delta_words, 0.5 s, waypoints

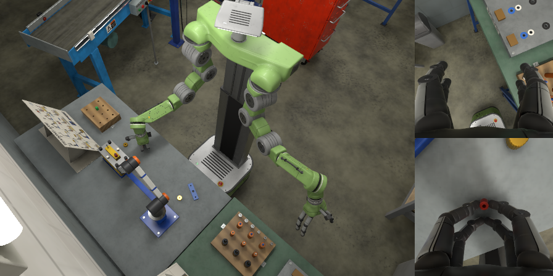R -323 1489 810, -1 100 0, -29 0 96, 12, tips 19 -13 147, 18 15 146, -18 7 146, -18 -6 147. L 524 1244 298, 23 87 -44, -92 5 -38, 126, tips 18 74 147, 18 -74 147, -18 -74 147, -18 74 147. Base. Camera 1505, 3 86 51, 100 -4 0

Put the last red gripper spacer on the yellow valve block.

R left 31 up 73 near 16 close 12t500512495i500484494m500487492r500514492 L right 0i500500500m500500500 B500500500
